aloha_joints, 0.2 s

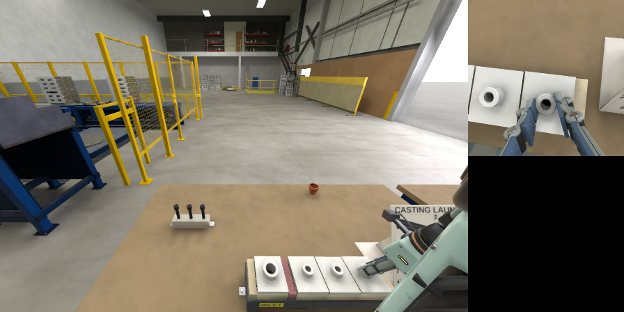R joints 37 2 -24 129 22 49 -98, 266 -265 148, 26 10 -96, 37 -93 0, 29. Torso joints 338. Base. Camera 11 135 654, 89 0 -46, 0 -100 0
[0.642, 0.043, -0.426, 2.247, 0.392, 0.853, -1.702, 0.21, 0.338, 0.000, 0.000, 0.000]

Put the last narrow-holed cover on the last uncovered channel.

[0.642, 0.043, -0.425, 2.248, 0.392, 0.853, -1.702, 0.32, 0.338, 0.000, 0.000, 0.000]
